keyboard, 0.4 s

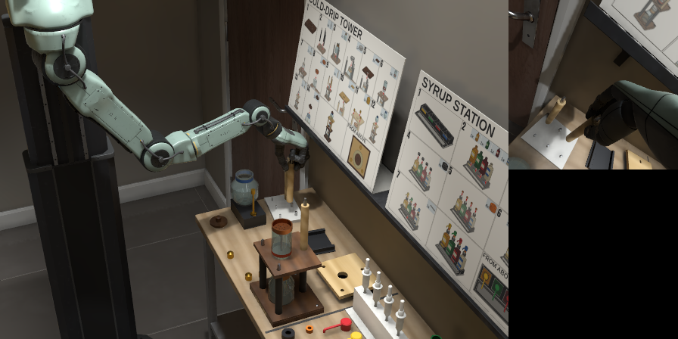R 105 1316 2095, 1 100 1, 94 -1 34, 13, tips 19 41 149, 31 72 150, 8 73 150, -13 51 68. Base. Camera 1520, -1 54 84, 100 1 0

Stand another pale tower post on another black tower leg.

> a26 r42 s81 e2 x12 thumb 0 2 0 index 0 -1 0 middle 0 -1 0 ring 0 0 -1
